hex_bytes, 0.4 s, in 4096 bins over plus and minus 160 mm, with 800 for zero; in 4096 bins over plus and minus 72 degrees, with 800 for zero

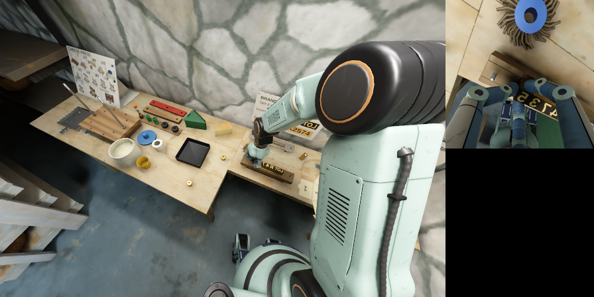R 157 652 346, 1 100 -1, 92 -1 -39, 14, tips 0 -10 144, 14 8 145, -17 8 145. Base. Camera 718, 0 84 54, 100 0 0

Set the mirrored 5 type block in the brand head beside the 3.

8008008008017F9800DD680078083093486C8986C7866899800800800
